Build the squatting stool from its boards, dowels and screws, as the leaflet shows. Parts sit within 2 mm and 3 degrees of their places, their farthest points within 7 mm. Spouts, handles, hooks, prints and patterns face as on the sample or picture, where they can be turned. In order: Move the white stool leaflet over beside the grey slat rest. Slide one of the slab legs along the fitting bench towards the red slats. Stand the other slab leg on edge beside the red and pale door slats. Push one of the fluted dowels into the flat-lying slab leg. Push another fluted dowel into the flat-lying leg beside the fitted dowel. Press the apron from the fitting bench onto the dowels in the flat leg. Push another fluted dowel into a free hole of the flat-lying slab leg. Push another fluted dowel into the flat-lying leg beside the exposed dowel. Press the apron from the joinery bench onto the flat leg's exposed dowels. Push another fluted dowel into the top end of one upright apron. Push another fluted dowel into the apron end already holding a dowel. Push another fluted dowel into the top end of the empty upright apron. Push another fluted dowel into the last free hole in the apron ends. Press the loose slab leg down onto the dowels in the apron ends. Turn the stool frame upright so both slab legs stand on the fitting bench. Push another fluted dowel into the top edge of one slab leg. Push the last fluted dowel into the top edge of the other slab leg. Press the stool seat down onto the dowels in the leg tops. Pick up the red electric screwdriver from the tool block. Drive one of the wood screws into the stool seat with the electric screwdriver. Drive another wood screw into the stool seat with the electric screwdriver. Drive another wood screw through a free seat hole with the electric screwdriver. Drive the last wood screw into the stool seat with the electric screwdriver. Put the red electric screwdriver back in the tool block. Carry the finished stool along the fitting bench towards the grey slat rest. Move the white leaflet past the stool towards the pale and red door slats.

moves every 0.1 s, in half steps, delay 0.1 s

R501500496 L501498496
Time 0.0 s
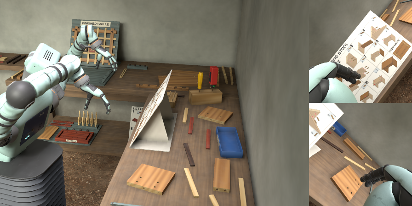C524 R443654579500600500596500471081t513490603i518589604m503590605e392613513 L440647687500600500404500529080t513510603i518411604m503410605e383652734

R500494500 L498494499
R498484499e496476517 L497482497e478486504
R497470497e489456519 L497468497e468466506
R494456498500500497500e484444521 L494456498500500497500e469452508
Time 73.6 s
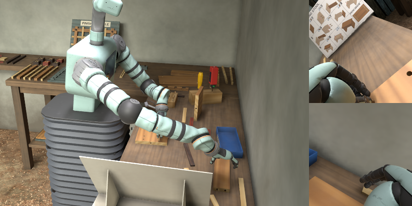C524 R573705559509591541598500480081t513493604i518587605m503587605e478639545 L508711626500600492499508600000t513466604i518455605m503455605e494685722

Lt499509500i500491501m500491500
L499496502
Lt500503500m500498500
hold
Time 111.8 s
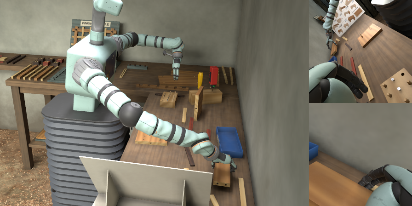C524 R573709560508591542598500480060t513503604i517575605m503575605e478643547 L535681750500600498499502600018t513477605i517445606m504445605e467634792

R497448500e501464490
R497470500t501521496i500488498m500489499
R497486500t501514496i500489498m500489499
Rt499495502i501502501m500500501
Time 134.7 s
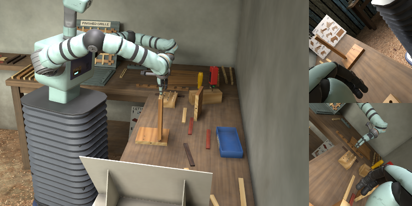C524 R511655636503599512525488596044t513511605i518568606m504567605e440587597 L518681742500600498525502597018t513477605i517445606m504445605e464634800

R497516497
R497520497
R497522497t500499500
R498526496
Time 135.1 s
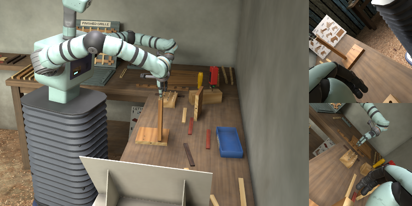C524 R511658636503599511525489596043t512512604i518568606m504567605e441589596 L518681742500600498525502597018t513477605i517445606m504445605e464634800

R498530496
R497530497t500497501
R497532497
Rt501495502
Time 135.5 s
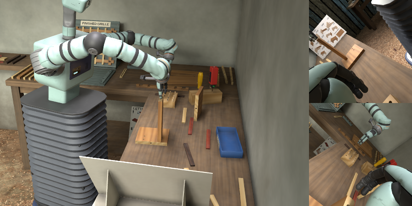C524 R511660635503599510525489596041t512514603i518568606m504567605e442590596 L518681742500600498525502597018t513477605i517445606m504445605e464634800

hold
Rt502493502
hold
Rt502492501
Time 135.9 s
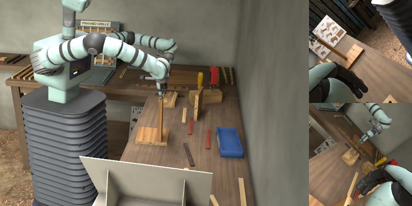C524 R511660635503600509525490596041t512514604i518568606m504567605e442590597 L518681742500600498525502597018t513477605i517445606m504445605e464634800

R500532497
Rt502492501
R498536496t502491501
hold
R498538496
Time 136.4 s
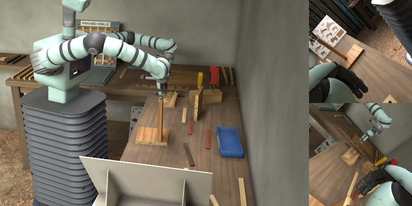C524 R511660635503600509525491596042t512513604i518568606m504567605e442590597 L517681743500600498525502597018t513477605i517445606m504445605e464634800

Rt502490501
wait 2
R498524496t502489501 L503506497
R498510496 L503518497
R498482499 L501534496
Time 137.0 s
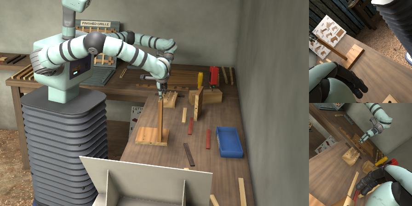C524 R511660636503600508525491596042t512513604i518568606m504567605e442590597 L518682743500600498525502597018t513477605i517445606m504445605e464635800

R497456500t502490500 L498546496
R495446503t500501500 L494550500
R493458505t499506500 L493548502
R495476503t498508500 L494536500
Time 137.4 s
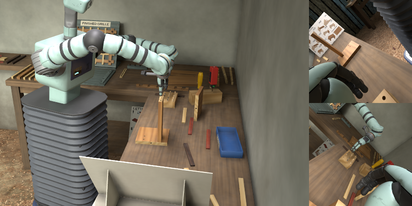C524 R512654636503599511525489596052t514503605i518568606m504567605e440586597 L518692742499600498525502597018t513477605i517445606m504445605e463641799

Rt499505499 L497522500
L498510499
hold
hold
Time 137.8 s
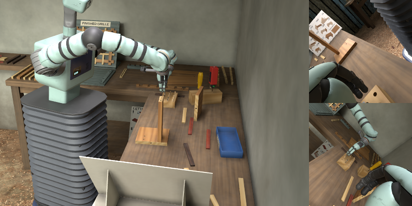C524 R511651636503599511525488596045t513510605i518568606m504567605e439585597 L518698742499600498525502597018t513477605i517445606m504445605e463645798

hold
hold
L497498500502500501500
L497504500
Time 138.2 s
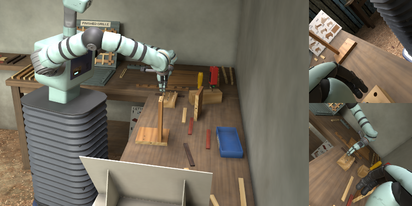C524 R511651636503599511525488596045t513510604i518568606m504567605e439585597 L518698742500600498525502597018t513477605i517445606m504445605e463645799

L497512500
L494524500
L494538500
L496538502501498498500
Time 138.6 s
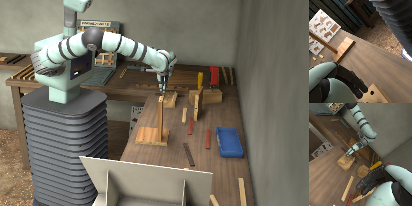C524 R511651636503599512525488596045t513510604i518568606m504567605e439585597 L518701742499600498525502597018t513477605i517445606m504445605e463647798

L496528502
L497514500
hold
hold
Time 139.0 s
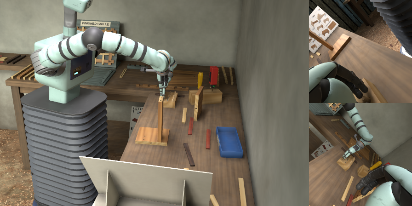C524 R511651636503599511525488596045t513510604i518568606m504567605e439585597 L517708743499600499524501597018t513477605i517445606m504445605e462651797

Lt500496500i500504500m500503500
Lt500494500i500506500m500506500
Lt500494500i500506500
Lt500494500i500507500m500506500
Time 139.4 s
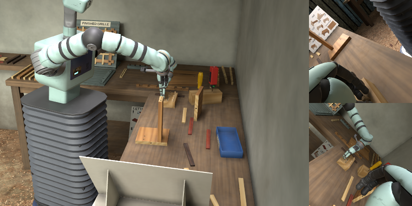C524 R511651636503599511525488596045t513510604i518568606m504567605e439585597 L518708743499600499524501597011t513473605i517449606m504449606e462651797

Lt500494500i500507500m500506500
Lt500494499i500507499m500506499
Lt500497499i500503499m500501499
Lt500494497i500504498m500501498
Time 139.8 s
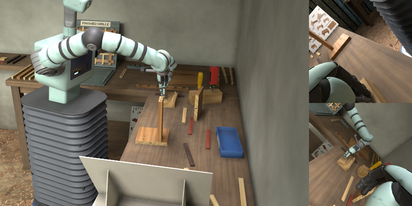C524 R511651636503599511525488596045t513510604i518568606m504567605e439585597 L518708743499600499524501597000t513468605i518456606m503454606e462651797

Lt500493497m500502498
Lt500495498i500502499m500503499
Lt500496499
hold
